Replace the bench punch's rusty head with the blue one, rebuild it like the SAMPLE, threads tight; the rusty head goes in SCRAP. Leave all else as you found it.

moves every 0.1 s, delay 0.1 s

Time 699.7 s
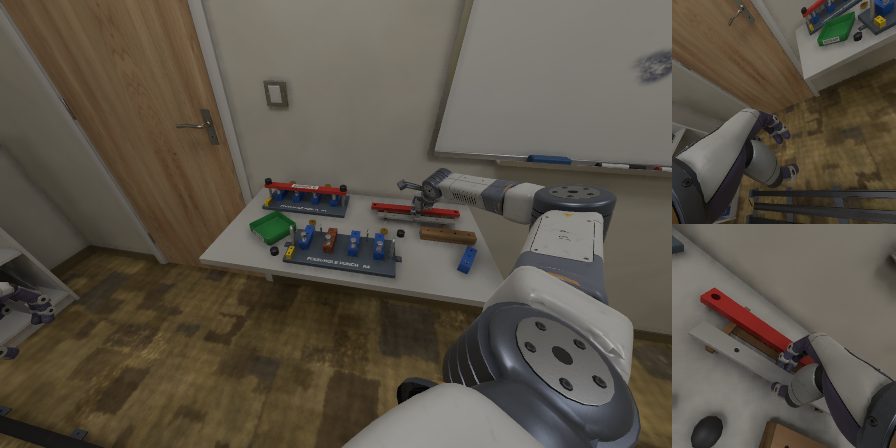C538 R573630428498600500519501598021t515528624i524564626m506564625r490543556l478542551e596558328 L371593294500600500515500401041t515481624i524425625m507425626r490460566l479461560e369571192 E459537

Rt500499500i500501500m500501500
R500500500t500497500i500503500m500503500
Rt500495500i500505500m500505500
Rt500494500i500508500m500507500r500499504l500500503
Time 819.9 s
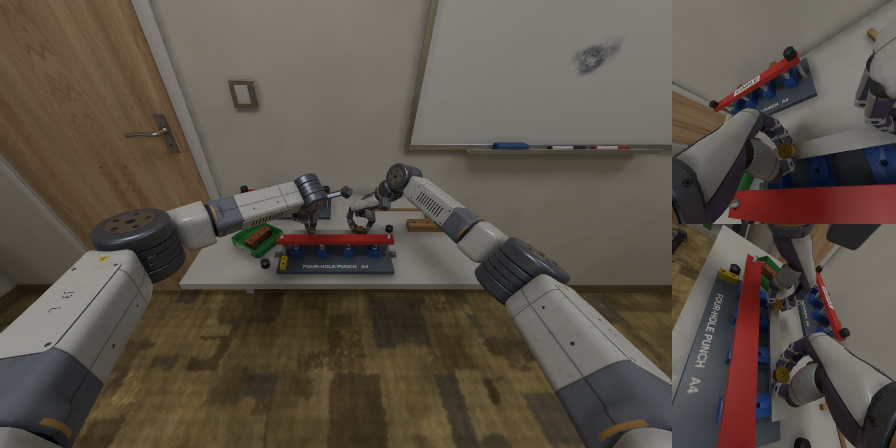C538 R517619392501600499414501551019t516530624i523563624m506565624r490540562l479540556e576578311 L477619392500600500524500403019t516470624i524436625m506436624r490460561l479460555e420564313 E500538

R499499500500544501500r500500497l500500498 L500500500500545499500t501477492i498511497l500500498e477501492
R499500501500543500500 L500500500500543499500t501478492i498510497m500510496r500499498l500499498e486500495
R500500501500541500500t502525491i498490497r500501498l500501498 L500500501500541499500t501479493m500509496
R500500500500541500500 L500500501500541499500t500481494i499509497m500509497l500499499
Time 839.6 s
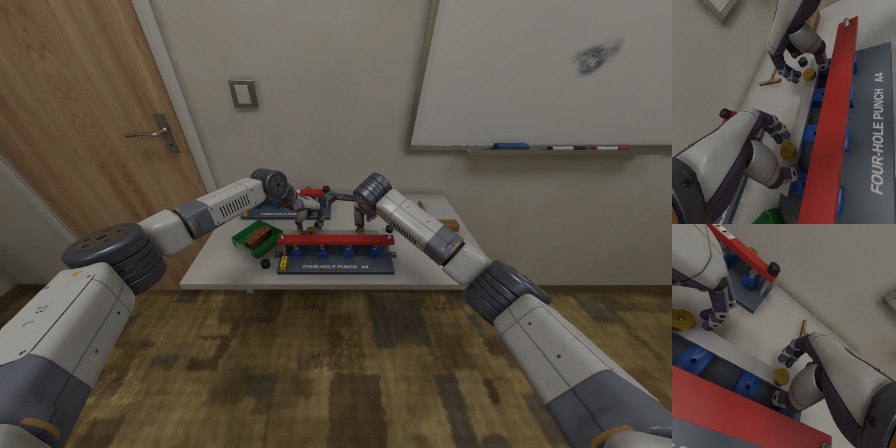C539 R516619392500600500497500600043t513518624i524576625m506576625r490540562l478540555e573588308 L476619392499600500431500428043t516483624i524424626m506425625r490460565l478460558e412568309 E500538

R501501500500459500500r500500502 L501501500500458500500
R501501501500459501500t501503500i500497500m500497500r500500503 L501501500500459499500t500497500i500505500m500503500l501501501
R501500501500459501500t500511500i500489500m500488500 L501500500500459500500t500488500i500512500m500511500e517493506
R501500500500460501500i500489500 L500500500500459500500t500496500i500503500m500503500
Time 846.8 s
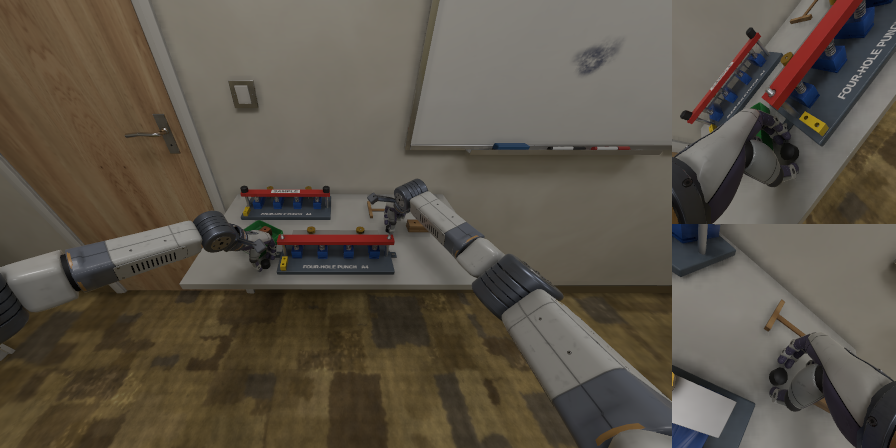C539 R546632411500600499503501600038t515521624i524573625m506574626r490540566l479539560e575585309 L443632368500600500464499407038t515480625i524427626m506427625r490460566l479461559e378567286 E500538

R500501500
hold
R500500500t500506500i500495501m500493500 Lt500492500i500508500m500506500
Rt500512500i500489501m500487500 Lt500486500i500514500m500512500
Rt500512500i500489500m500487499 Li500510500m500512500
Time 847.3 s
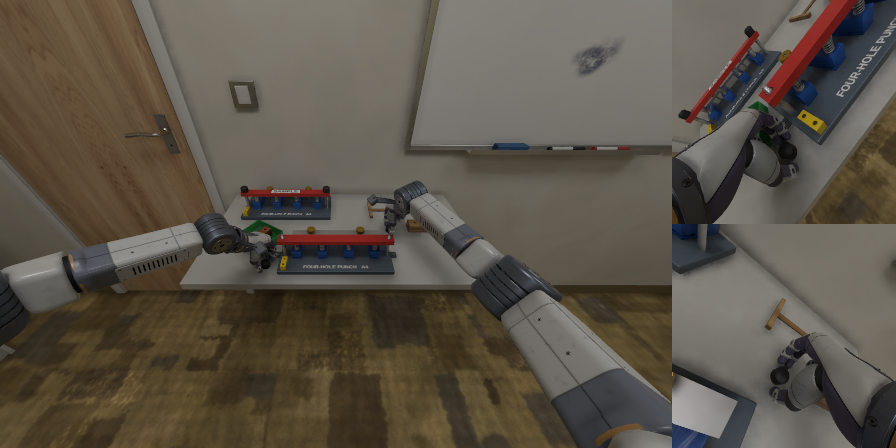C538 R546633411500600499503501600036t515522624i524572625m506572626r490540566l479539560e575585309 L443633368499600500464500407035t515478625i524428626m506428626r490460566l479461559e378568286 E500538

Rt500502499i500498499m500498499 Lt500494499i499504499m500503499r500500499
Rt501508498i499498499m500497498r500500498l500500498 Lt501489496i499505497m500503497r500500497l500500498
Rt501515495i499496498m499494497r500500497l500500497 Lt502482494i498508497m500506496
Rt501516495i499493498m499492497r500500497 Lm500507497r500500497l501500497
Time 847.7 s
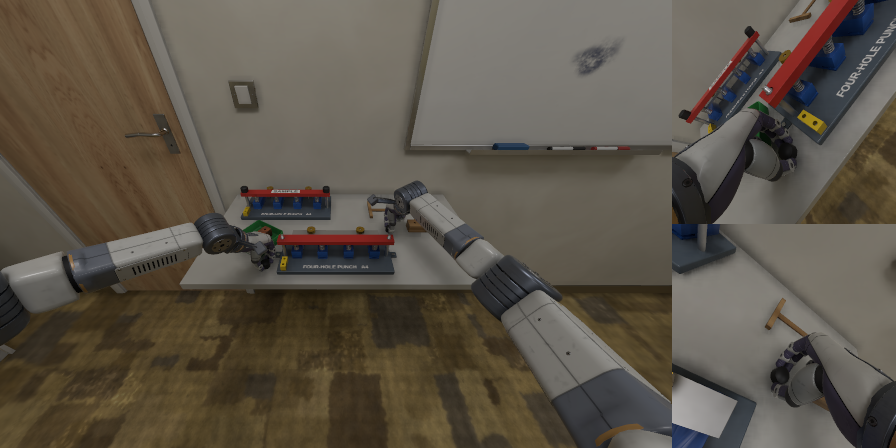C538 R546633411500600499503501600022t515528624i524565625m506565625r490540566l479539559e575585309 L443633368499600500464500407021t515471625i524436626m506435625r490460565l479461559e378568286 E500538

Rt501516496i499492498m500491497r500500497l501500497 Li498509497m499509497r500500497
Rt500510498i499494499m500493498r500500497 Lt501484495r500500497l501499498
Rr500500497l501501498 Lr500500497l500500498
Ri500495499r500500497l500500498 Lr500500497l500500498
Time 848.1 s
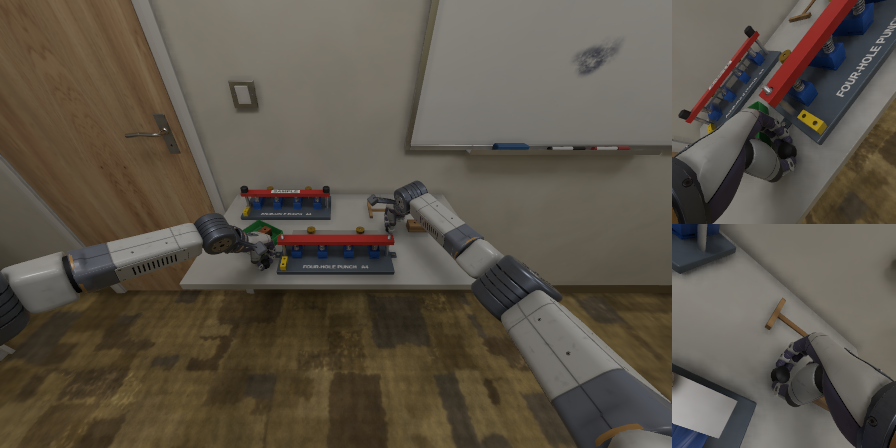C538 R546633411500600499503501600020t515530624i523565625m506565625r490540562l479539556e575585309 L443633368499600500464500407019t515470624i523436625m506435625r490460561l479460556e378568286 E500538

Rt501511497l500500498
Rr500501497l500500498 Li499509498r500499498l500499498
hold
L500499500
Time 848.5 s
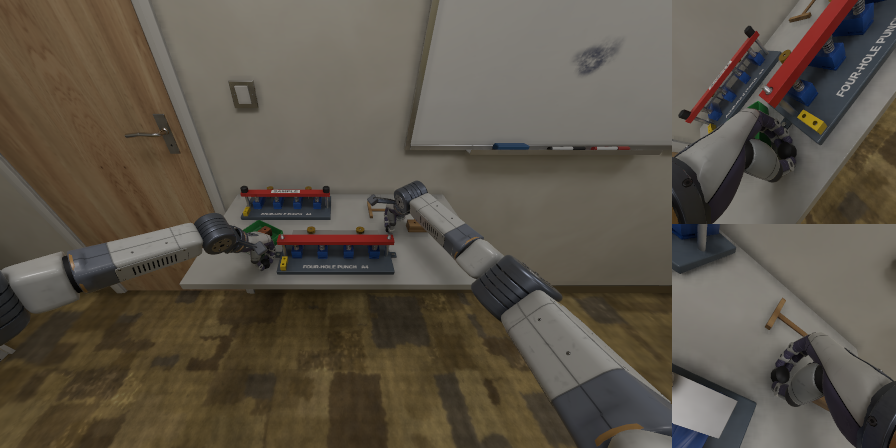C538 R546633411500600499503501600020t515529624i524564625m506565626r490540558l479539553e575585309 L443633368499600500464500407019t515470624i523436625m505435625r491460558l479460553e378568286 E500538

R500495500r499501499l500501499 L500495500t500484495r499499499l500499498
R500490500 L500491500
R500487500 L500488500
R500489500t500511497r500501499l500501499 L500488500r500499499
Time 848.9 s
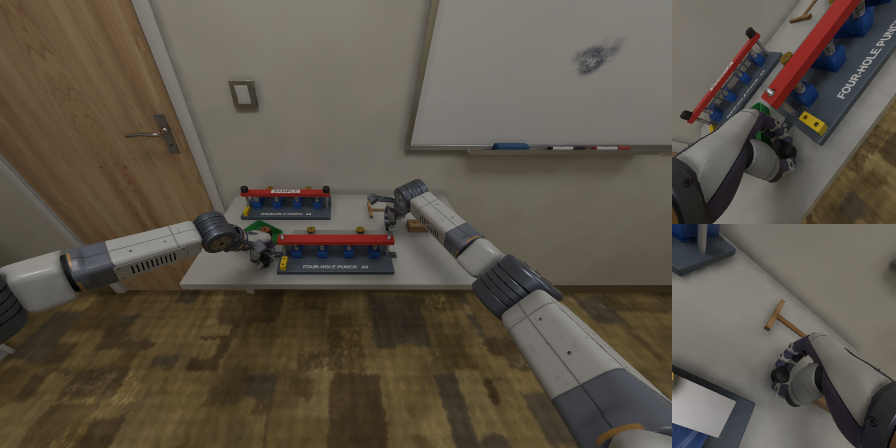C539 R546631411500600500503500600020t515529624i524564625m506565626r490541557l479540552e575585309 L443631368499600500464500407019t515470624i524437626m505435625r490459557l478459551e378567286 E500538

R500493500 L500492500
hold
hold
hold
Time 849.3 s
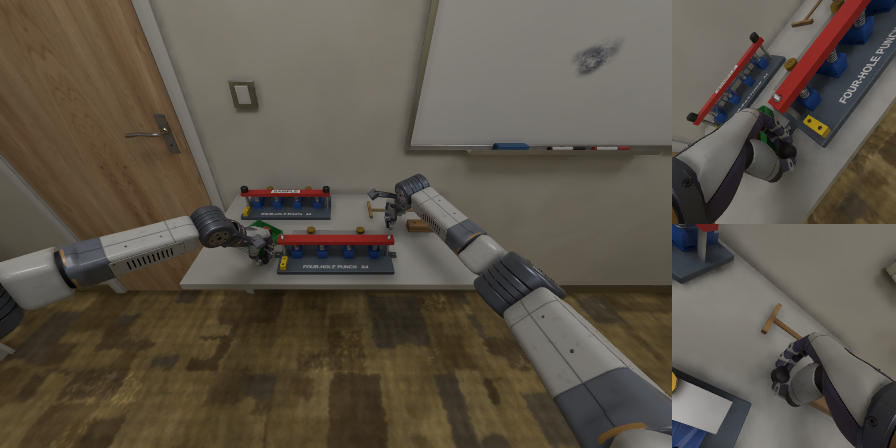C538 R546628411500600500503500600020t515529624i524564625m506565626r490542556l478541551e575584310 L443628368499600500464500407019t515470624i524437626m505435625r490458556l478459551e378566286 E500538

hold
hold
L500501501
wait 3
R499492497500494500500 L502492500501495500500
R498483493500488500500 L504481502501488500500
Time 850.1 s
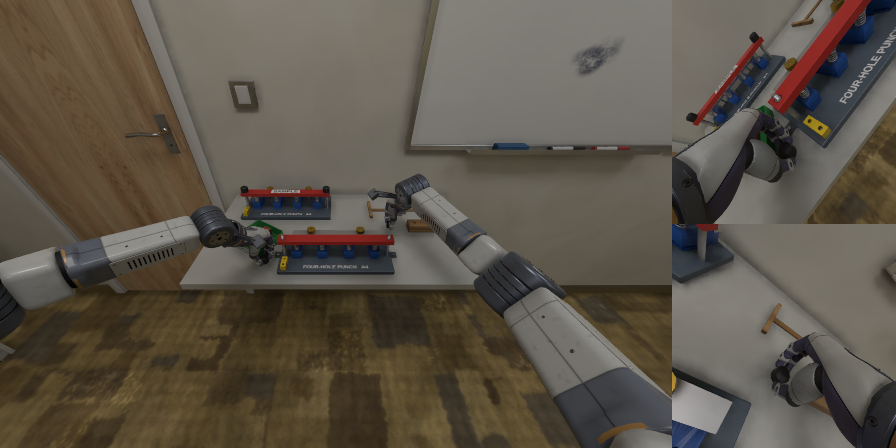C538 R546628411500600499503501600020t515529624i524564625m506565626r490542556l478541551e575583310 L443628368499600500464500407019t515470624i524437626m505435625r490458556l478459551e378566286 E500538

R498469487500478500500 L507465503500479500500
R496459481500470501500 L509455504500472500500
R495455478500463501500t501512496m500493497r500501500 L511454505500466500500e519482521
R493459476500461500500t501514496m500492497 L512462506500462500500e526481526
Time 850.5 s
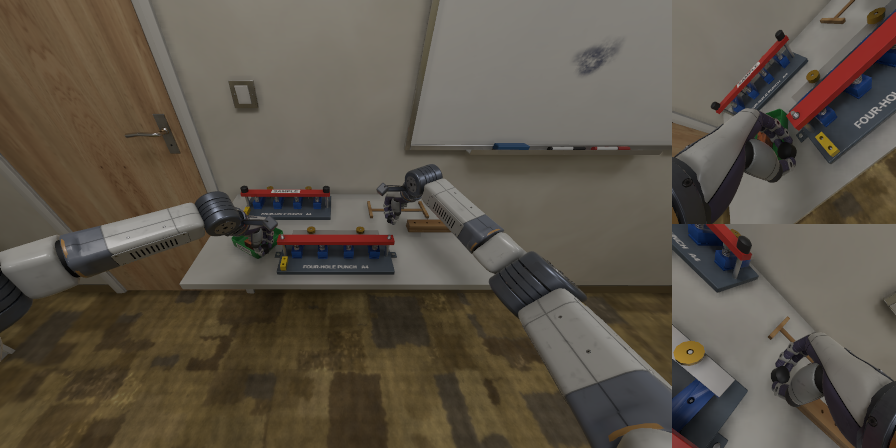C539 R545617406500600500474501597020t515529624i524564625m506565626r490542556l478541551e582582308 L445616369500600500490500401019t514470624i524437626m505435625r490458556l478459551e380563289 E500538

R493471476500460500500t501515495i498494498m500491496 L512476507500461500500
R493483476500459501500t501516495i498493498 L512488507500460501500
R494493476499459501500 L512497506499460501500
R493498476499459500500 L513499506500460500500
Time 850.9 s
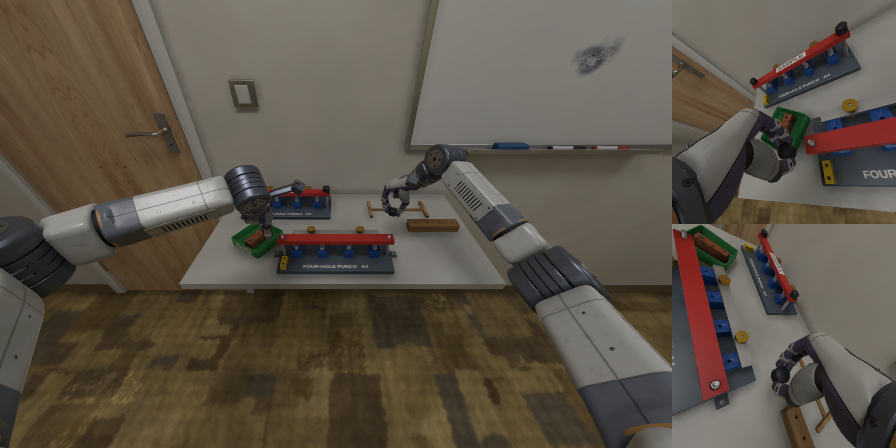C538 R542604396501600500427500569020t515530624i523564625m506564625r490543556l478541551e587577308 L450604372500600501543500410019t514470624i524437626m505435625r490458556l478459551e392557300 E500538

R493500476499459500500 L512501506500461500500e545500524
R493500476499459500500 L512501506500462500500e545495521
R492500476500460501500 L511502505500466501500
R493501476500460500500 L509504504500471501500
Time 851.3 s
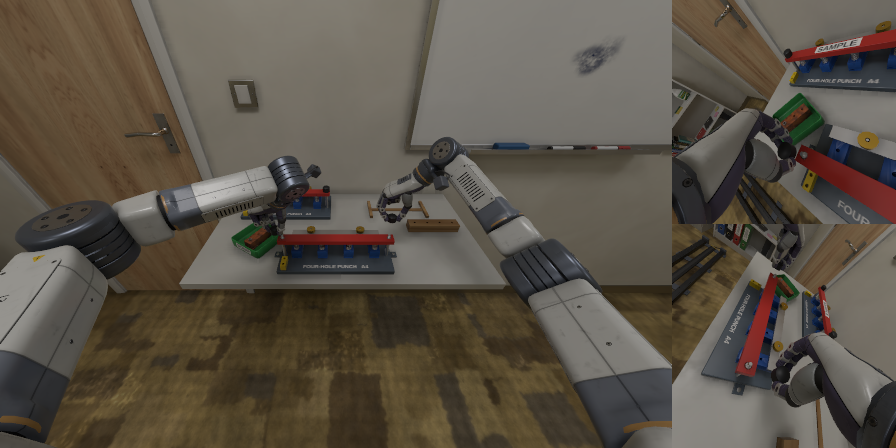C539 R539603386500600500402500517020t515530624i523564625m506564625r490543556l478541551e583575310 L455604374500600500584500446019t514470624i524437626m505435625r490458556l478459551e410557310 E500538

R494502478499464500500 L506505503500481500500
R494503482499470500500 L502505502500490500500
R496505487499480500500e490497502 L500503501500496500500e506478501
R498504493500489500500t501513496i500495498m500492497e496497502
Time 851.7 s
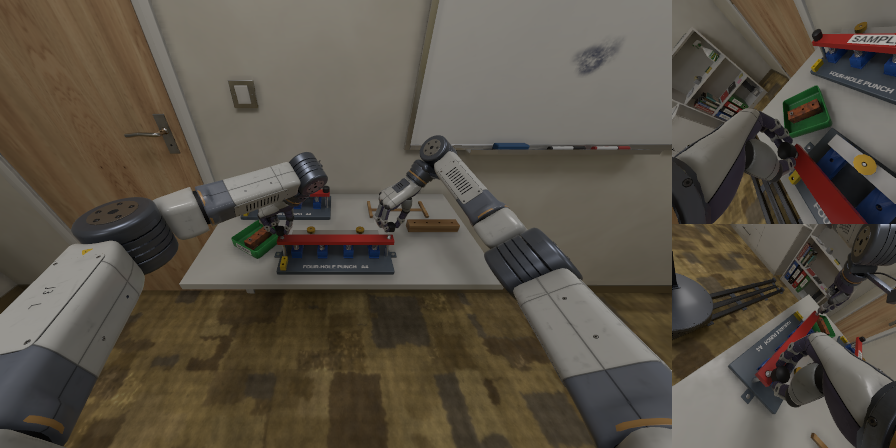C539 R537604377500600500406500467020t515530624i523564625m506564625r490543556l478541551e576572312 L457606375500600500596500473019t514470624i524437626m505435625r490458556l478459551e420559313 E500538

Rt501511497i500496499m500494498l500501500 L500498500
R500501499
R500501500499500499500
hold
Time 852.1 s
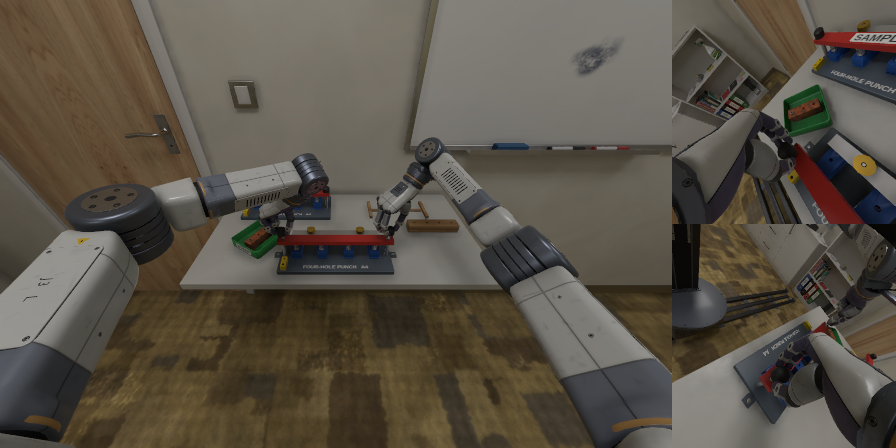C538 R536606376499600500409500458020t515529624i524564625m507565626r490543556l478542551e575572313 L458606375500600500597501474019t514470624i524437626m505435625r490458556l478459551e421553313 E500538

R500500500500500500500
hold
L500501500
R500501501 L500503501e501497500
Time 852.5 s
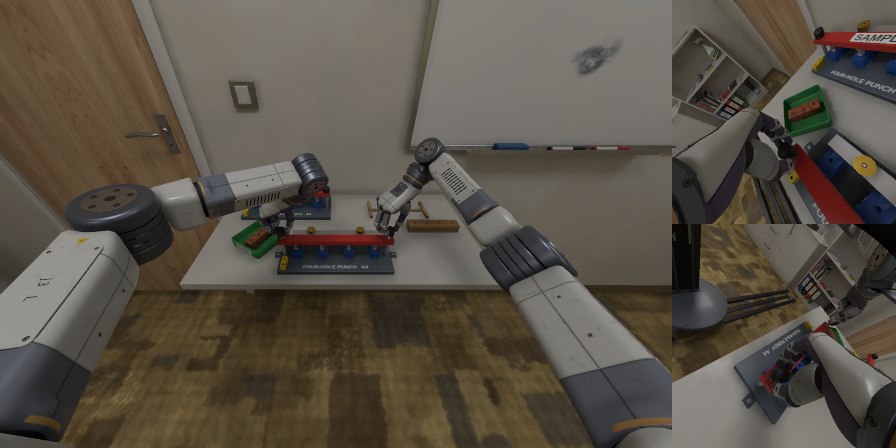C538 R537606376500600500409500458020t515529624i524564625m507565626r490543556l478542551e575571313 L458606375500600500597501474019t514470624i524437626m505435625r490458556l478459551e421553313 E500538

R500502501 L500505501e502494500
R500503501 L501506500e502494500
R500505501 L501506499
R500507500 L501505500
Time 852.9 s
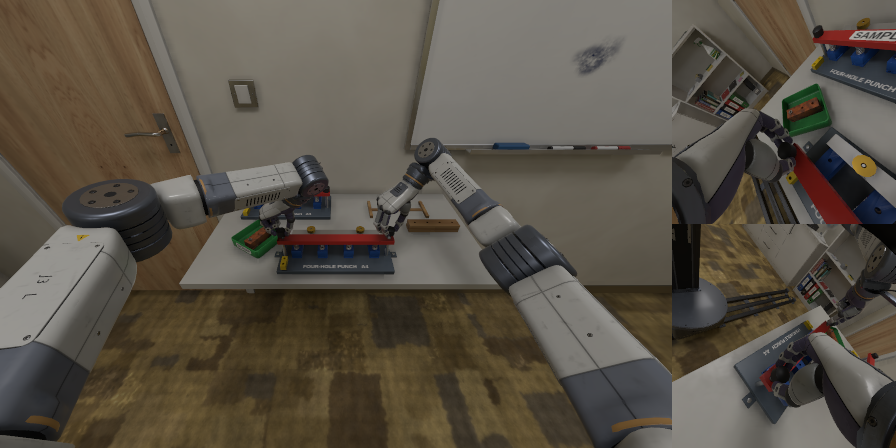C539 R537606376500600500409500458020t515529624i524564625m507565626r490543556l478542551e574571313 L458608376499600500597501474019t514470624i524437626m505435625r490458556l478459551e422551313 E500538

R500507500 L500503500
R500505500
hold
hold
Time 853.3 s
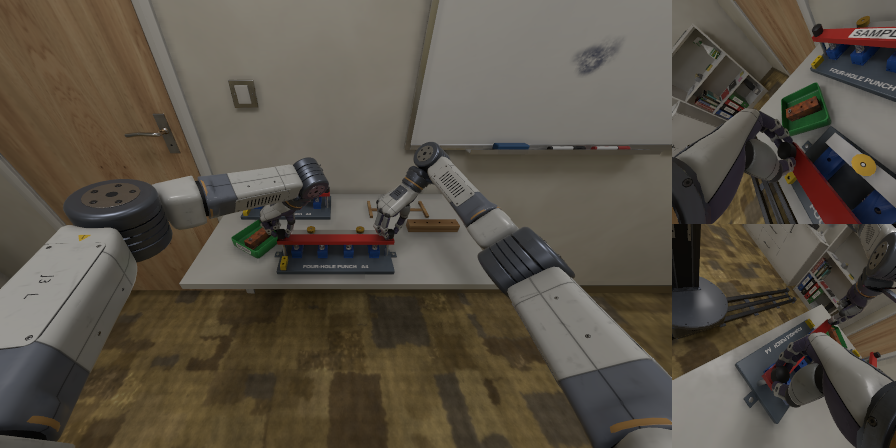C538 R537609376500600500409500458020t515529624i524564625m507565625r490543556l478542551e574572313 L458609376499600501597501474019t514470624i524437626m505435625r490458556l478459551e422551314 E500538

R499500500500521500500t501516495i499494498m499491496 L499501500499520499500t502481493i498511496m500510496r500499500
R499499500500542500500t502524492i498490497m499487495 L499500500499541500500t503474490i498514495m500513495
R499499499501554500500t502528489i498489496m499486494 L498499499500554500500t503473490e453491483
R499499500500557500500t503526490 L499499499500557500500
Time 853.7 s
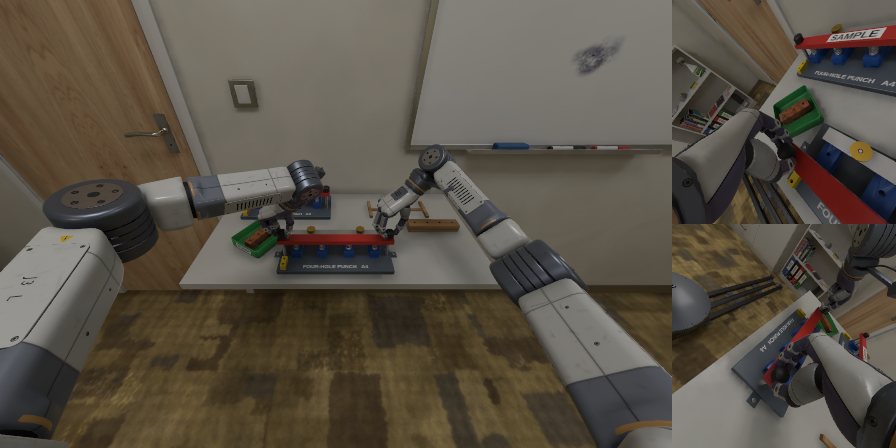C538 R536609376501600500401500484019t515530624i524564625m506564625r490543556l478542551e582579309 L458609376500600500586500450019t515470624i524437625m505436625r490457556l478459551e415550311 E500538

R499499500500557501500t502520494i499493498m500490496e537518473 L499500499500558499500e452496476
R499499500500556501500t502522492i498491497m499488495 L499500500500557499500t502473489
R499499500501554501500t502526490i498490497m499487494 L499499500500555500500
R499499500500551501500t503528489i498488497m499486494 L499500500500551500500e473499481
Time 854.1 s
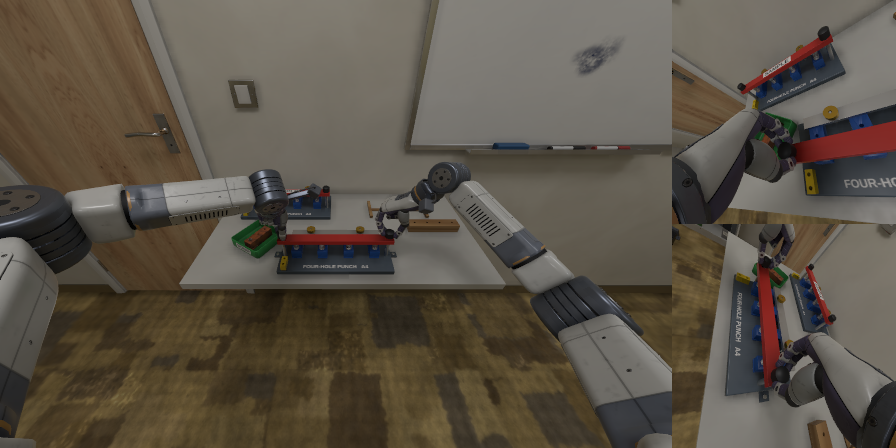C538 R536609376501600500420501560019t515530624i524564625m506564625r490543556l478542551e597587299 L458609375500600499524499403018t515470624i524437625m506436625r490457556l478459551e396549303 E500538

R499499501500547501500 L499500501500548499500
R499499501500544500500 L499499501500544499500
R499499501500542500500i498489496 L499499501501542499500
R499499501500541500500 L499499501501541499500
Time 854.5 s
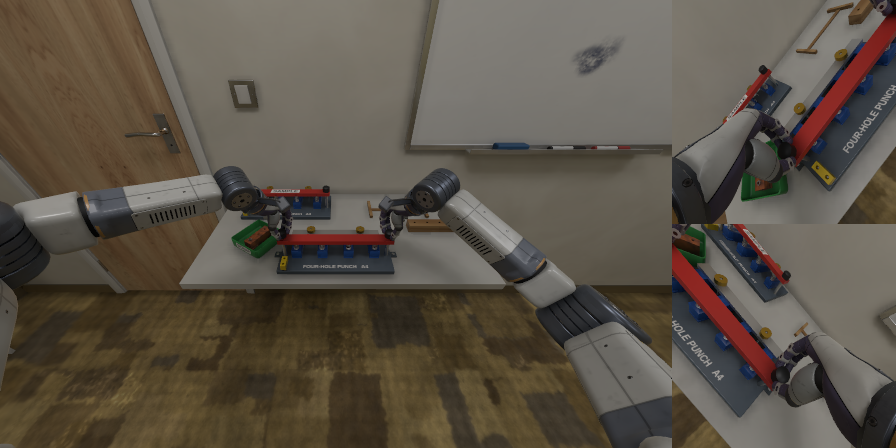C538 R536609376500600500475500597018t515530624i524563625m506564625r490543556l478542551e598589297 L457609375499600499457499410018t515469624i524437625m506436625r490457556l478459551e388550297 E500538

R500499501499541500500 L500499501500540499500
R500499501499541500500 L500499501500540500500e512529509
R500499501499543500500 L500499501500542500500e521532515
R500499500499546499500 L500500501500547500500
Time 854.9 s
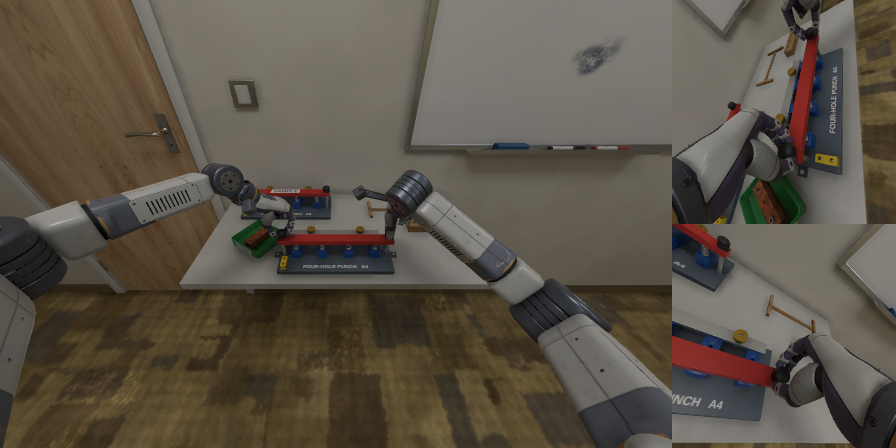C538 R536609376499600501538500592018t515530624i523563625m506564625r490543556l478542551e585591303 L457609375499600500412500453018t516469624i524437625m506436625r490457556l478459551e392562299 E500538

R499499500498547499500e469477522 L500500500499548500500
R498499500498541500500e486449524 L501499500499542500500t500473490
R500499500499536500500e493436522 L501499500500536500500
R501499499499533500500e488442517 L501499500500532500500
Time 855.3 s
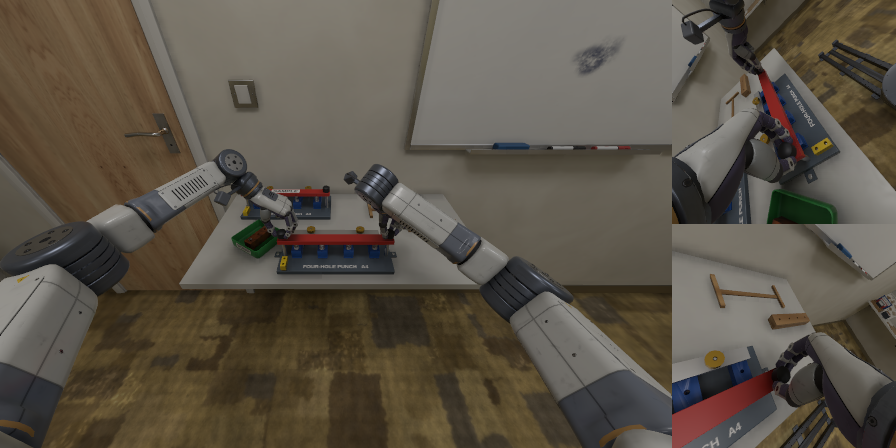C539 R536609376499600501581500559018t514531624i523563625m506565625r490543556l478542551e578582309 L457609375500600500400500507018t516469624i524437625m506436625r490457556l478459551e403564306 E500538

R501499499499526500500t502514496i499494498m500492497e485459512 L501500500499525500500t500486496i499507498m500506498
R501499500499515500500t499500500i500499500m500500501 L501499500499514501500t501500500i500500501m500501500
R501498500499506500500t499498500i500502500m500502500 L501499499500506501500t500502500i500498500m500498500
R500498499499502500500t500497500i500504500m500504500e498495501 L501499499500503501500t500504500i500496500m500496500
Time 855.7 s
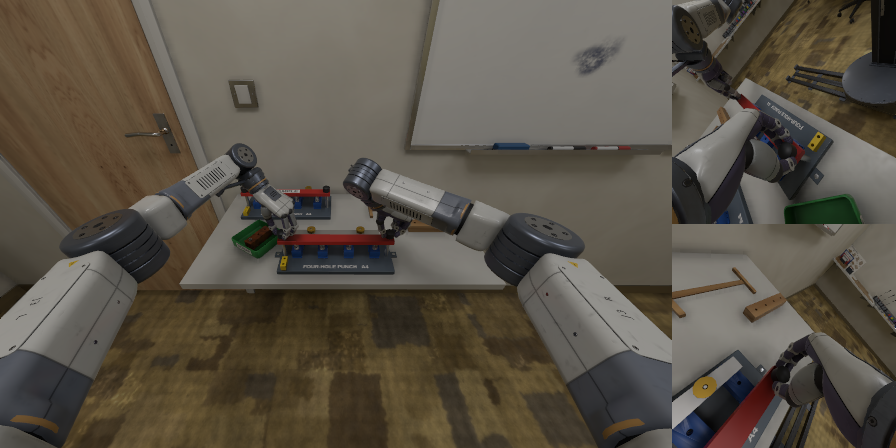C539 R536609376500600501596500527020t514529624i523564625m506565626r490543556l478542551e574565314 L457609376501600500408501540020t516471624i525437626m506435625r490457556l478459551e415563312 E500538

R500498499t500494500i500507500m500507500r500499502l500499501e500492501 L500498500t499506499i500492499m500492499r500501502l500501501
R500498500t501494500i500507500m500505500r500498504l501498504e501493500 L500498500500500501500t499507500m500495500r500502504l500502505
R501498500500488500500t501496500i500503500r500499503l500499503e512485498 L500499500500488501500t499504500i499496500r500501503l500501504
R500499500500469500500r500499506l501498505e529477493 L499500500500468500500t499501500r500501506
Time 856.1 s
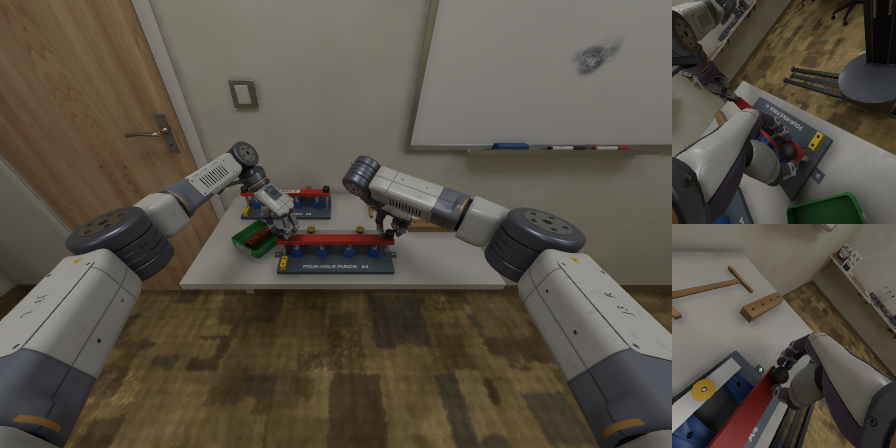C538 R536608376500600500597500526033t514523624i523571625m506572626r490542558l478541552e574563314 L457608376500600500409500542033t516477624i525430625m506429625r490458558l478460553e417562312 E500538

R501499499500454500500l500500503 L498500499500453500500m501500500l501500502
R500499499500448500500r500499505l500500503 L499498498500448499500r500501505
R500499500500448500500r500500502l500500502 L501498499500448499500r500500502l500500502
R501500500500451500500r500500502 L501500500500451499500r500500502l500500502e467489479
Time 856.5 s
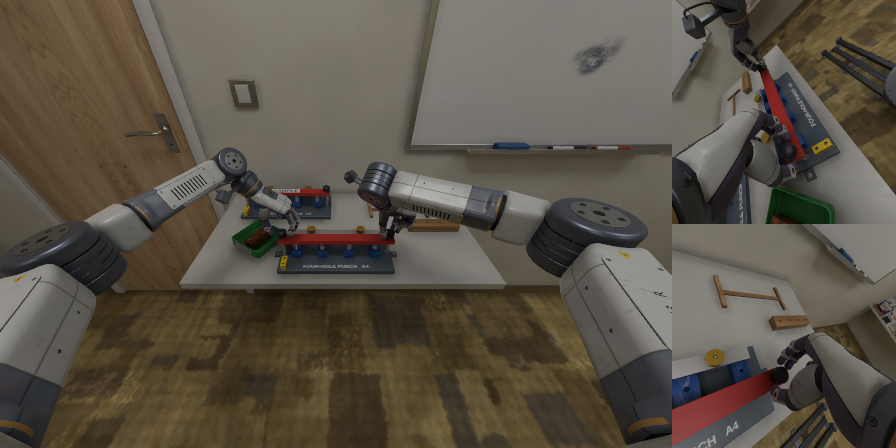C538 R536607376500600500568500573035t515522624i523572625m506572626r490540564l478540557e588557310 L457608376499600500401499488035t515478624i524428626m506429625r490460564l479460556e399564304 E500538

R500500500500455501500 L501500500501454499500
R500500500500457501500l501500501 L500499500501456500500l500500502
R500500500500457501500 L501500499500457500500
R501500501501457501500e514503490 L501499501500457499500e499494500
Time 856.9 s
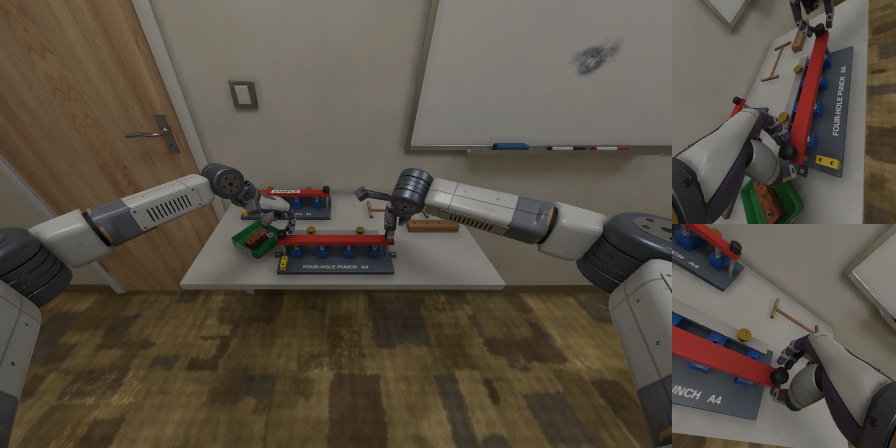C538 R536608376500600499509501600035t515522624i523572625m506572626r490540566l478540559e602558302 L457608375499600500430499429035t515478624i524428626m507429625r490460566l478460558e388560296 E500538

R501500501501457501500l500499501 L501500501500457499500l501501501
R501500501500458501500 L500501501500457500500
R501500501500457500500 L500501500500456500500
R501501502500457500500 L500500501500456500500e522496517
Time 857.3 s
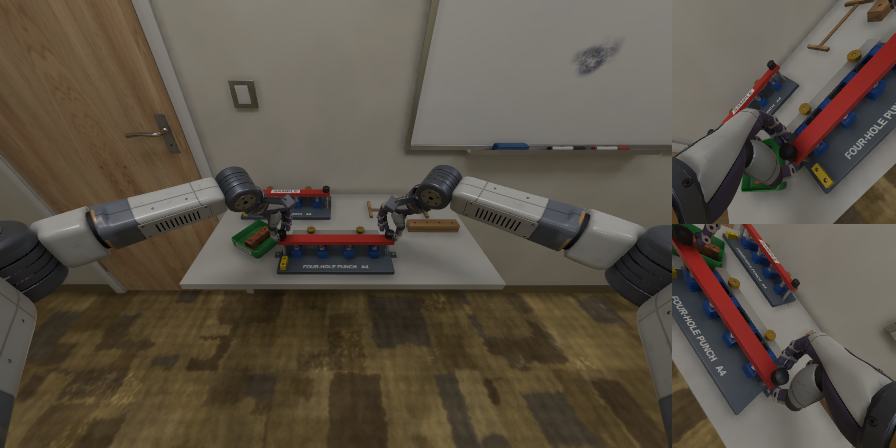C538 R536608376500600500450500587035t515522624i523571625m506572626r490540566l479539560e608559298 L457608375500600500482500402035t515478624i524428626m507429625r490460566l479461560e389558298 E500538

R500501501501457500500 L500500501500456500500
R500501501500455500500e480519512 L500500501500455501500
R500501500500450500500 L500501500499451501500
R500502500500447500500t500504500i500495500m501494500 L500501500499447501500t500496500i500506500m500505500e546503522
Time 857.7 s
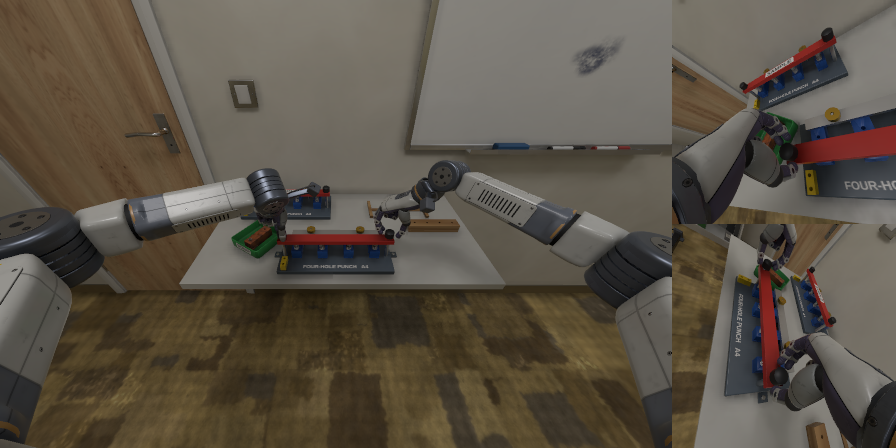C538 R536608376501600500409500542035t515522624i523571625m506572626r490540566l479539560e604565301 L457608376500600500543500410035t515478624i524428626m507429625r490460566l479461560e399557305 E500538

R499501500500446500500 L500502500499446500500e548502520
R499500500500449500500t500504500i500495500m500494499 L500502500500449500500t500496500i500506500m500505500
R499500500500465500500t500504500i500495500m500496499 L500501499500465500500t500496500i500504500m500505500
Rt500501500m500497500e479494508 Le515487504
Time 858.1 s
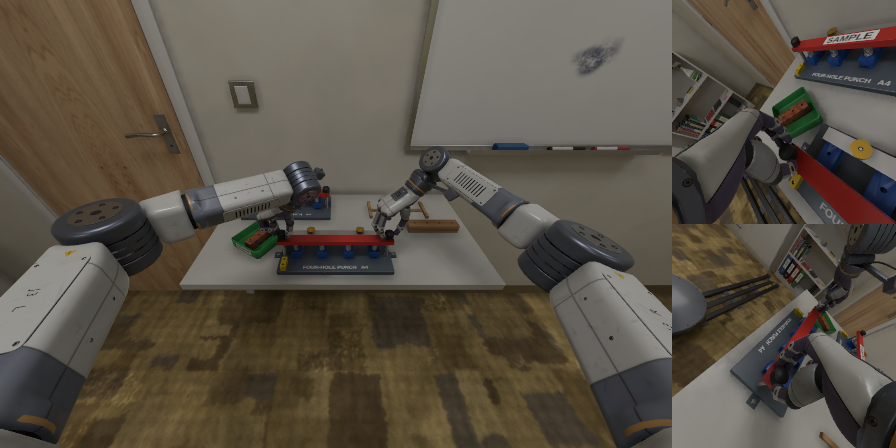C539 R536609376499600500405499470026t515525624i523567625m507566625r490540566l479539560e584566311 L457609376500600501593500462026t515475624i524434626m507433625r490460566l479461560e417558312 E500538

R501500500501497499500t500506499i500498499m500498499r500500499l500500499 Lt500496500i500501500m499500500
R501499499t501516496i499495498m499494498r500500497l501500498 Lt501492498i499505498m499504498r500500499l500500499
R500499500500500499500t503526491i499490496m499489495l501500497 L500500500499500500500t502482495i498511497m499509496r500500497l500500497
Rt503526491i498488496m499488495r500500497 Lt501481494i498513496m500511496l501500497
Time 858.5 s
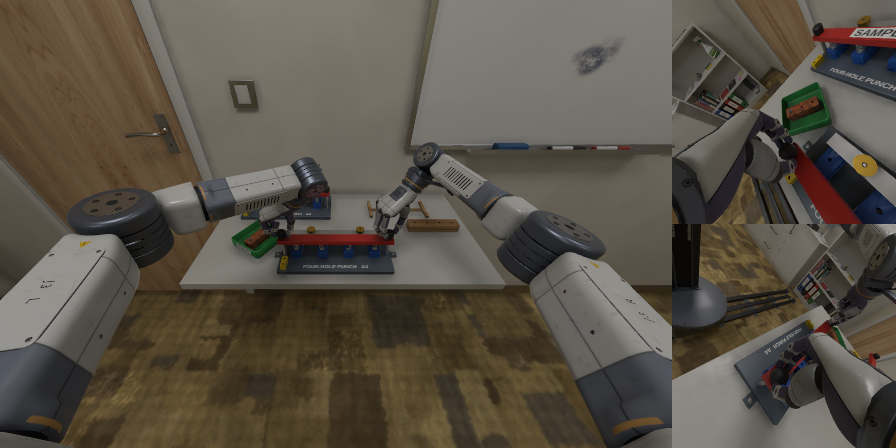C538 R536609376499600500409499458021t515527624i523564625m506564625r490540565l479539559e579564313 L457609375500600501597500474022t515472624i524435626m506435625r490460566l479461560e420555313 E500538

Rt503526491i498487496m500487495r500500497l501500497 Lt501483495i499510497m500509497r500500497
Rr500500497 L500499499t501482495i499511497m500509497r500500497l501499497
Rr500500497l500500498 Lt501483495i498510497r500500497
Rt503524491i499489496m499489495r500500497l500500498 Lt501484495m500508497r500500497l500500498
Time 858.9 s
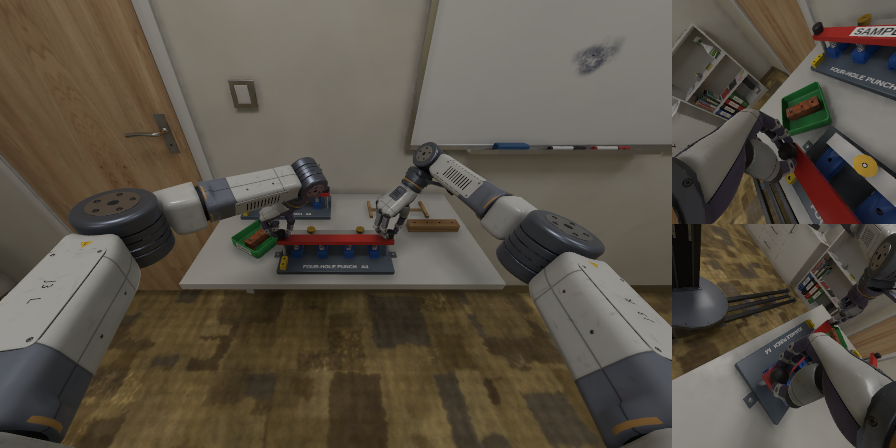C539 R536609376500600500409500458019t515528624i523563625m506562625r490540561l480539555e579564313 L457609375500600500597500474019t515471624i524437625m506437625r490460562l480461555e421555313 E500538

R500499499t502520493i499491497m499491496l500501498 L500498499t501486496i498508498m500507498r500500497l500500498
Rt501512497i499495499m500495498r500501497l500501498 Lt501488497m500506498l500500498
Rt501511497l500501498 Lt500489497i499508498r500499497l500499498
Lt500491497i499507498m500505498
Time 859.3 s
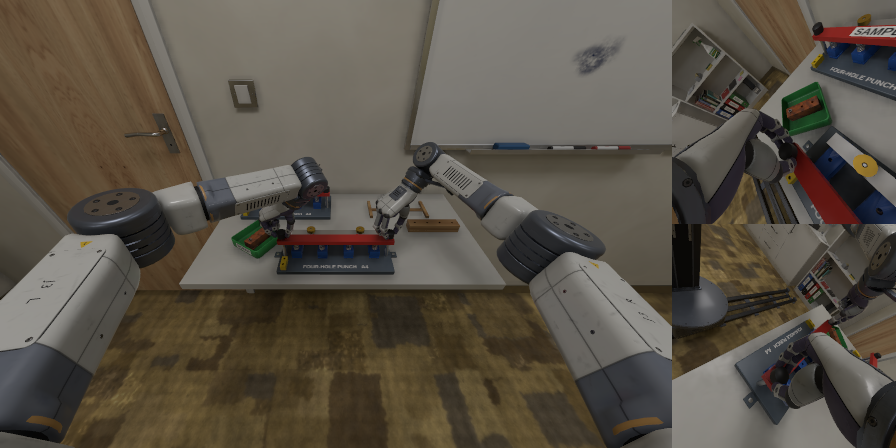C539 R536609376500600500409500458020t515528624i524563625m506562625r491540558l479540553e579564313 L457609375500600500597500474020t515471624i524437626m506436625r491460559l479460553e421555313 E500538

Rt501511497i499496498m500495498r499501499l500501499 Li499506498l500499499
R500499500500510500500t501512497i499495498 L500498499500510500500t500493498m500504498r499499499l500499499
R500499500500530500500t502514496i499494498m500494497r499502499l500501500 L500498499500530500500t500490498
R501499499501547500500t502519495i499492498m499492497l500501500 L500498499500547500500t500485496i498509497m500507497r499498499e459493486
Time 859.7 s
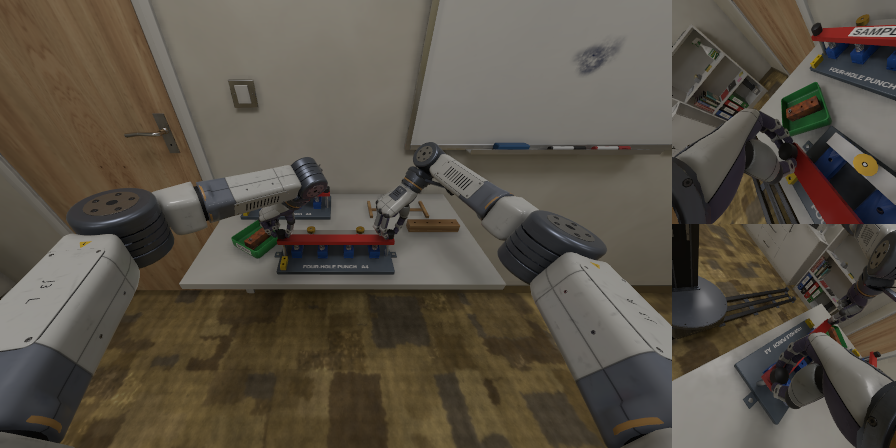C539 R536609376500600500408500462020t515527624i523563625m506562625r490542556l478541551e581564312 L457609375500600500595500470020t516472624i524437626m506437625r490459557l479459552e420554313 E500538

R501499499501555500500 L500498499500555499500t500481495i498510497m500508497
R500499499500555501500t502522493i499489497m499490496 L500498499500554499500t500483495e453495478
R499499499500551501500t502523492i498487496m500488495 L500498499500551499500t500484495
R499499499500547501500i498488496 L500498499500547500500t499486496i499509497m500507497
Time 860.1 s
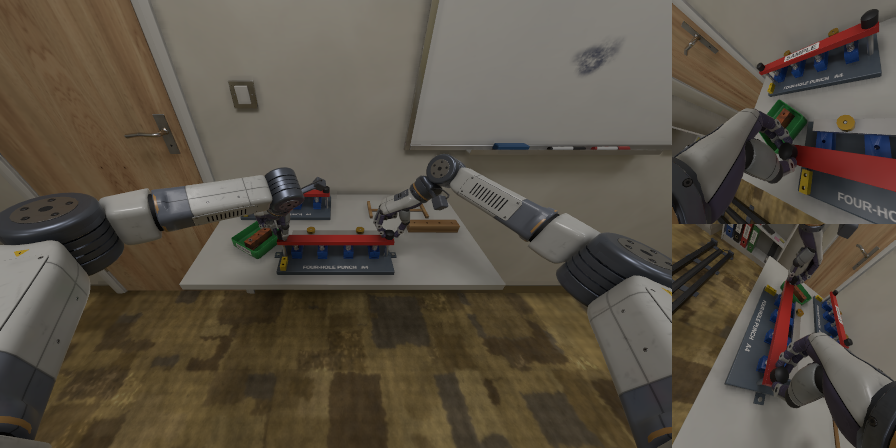C539 R536609376501600500405501531019t515528624i524563625m506562625r490543556l478542551e601567302 L457609375500600499553500415020t516471624i524437626m506436625r490457556l478459551e402553306 E500538

R499499499500545501500t503522493i498490497m500489496 L500498499500546499500t499488497i499508498m500506498e471501481
R499499499500545501500t503520494i499491497m500491496 L500498499500545499500t499489497
R499499499500545500500t503517495i499492498m500492497 L500498499500545499500t499490497m500506498e481497485
R499499499500543500500t503514496i499494498m500493497 L500499499500543499500t499491498i499507498m500505498
